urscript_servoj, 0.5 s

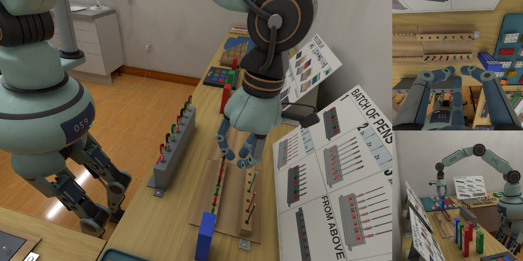R joints 14 41 71 2 63 107, 578 -147 974, -3 0 -100, -52 -85 1, 14, tips 0 -14 147, 13 8 147, -13 7 147. Torso joints 287. Base. Camera 548 -459 1270, -15 77 -62, 97 24 6
servoj([0.2447, 0.7140, 1.2333, 0.0278, 1.0994, 1.8648])
rq_move(231)
set_thumb([0.000, -0.014, 0.147])
set_index([0.013, 0.008, 0.147])
set_middle([-0.013, 0.007, 0.147])
set_torso([0.287])
set_base([0.000, 0.000, 0.0000])

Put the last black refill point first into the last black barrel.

servoj([0.2925, 0.9255, 0.9108, 0.0383, 1.1825, 1.7965])
rq_move(230)
set_thumb([0.000, -0.015, 0.147])
set_index([0.014, 0.008, 0.147])
